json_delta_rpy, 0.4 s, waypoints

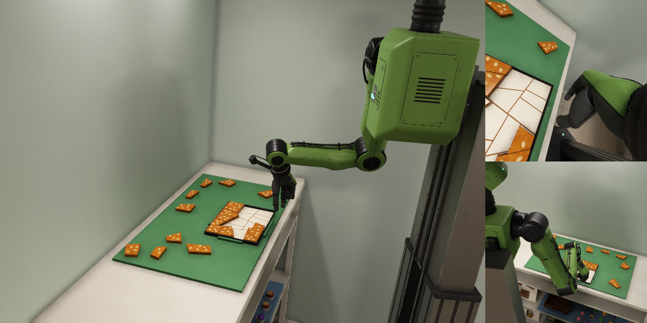R 299 -345 925, 1 19 -98, -45 -88 -18, 24, tips 15 20 124, 15 74 125, 6 43 74, -10 40 66. Base. Camera 403 1075 1618, 2 -93 -36, -100 -5 7

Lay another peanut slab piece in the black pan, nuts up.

{"arm": {"position": {"x": 7.3, "y": -31.8, "z": -3.2}, "rotation": {"roll": -2.9, "pitch": 1.3, "yaw": -3.5}, "grip": 0.40, "thumb": {"thumb_x": 0.0, "thumb_y": -13.0, "thumb_z": 0.0}, "index": {"index_x": 0.0, "index_y": 13.0, "index_z": 0.0}, "middle": {"middle_x": 0.0, "middle_y": 0.2, "middle_z": -0.6}, "ring": {"ring_x": 0.0, "ring_y": 0.0, "ring_z": 0.1}}, "base": {"forward": 0.0, "left": 0.0, "turn_left": 0.1}}
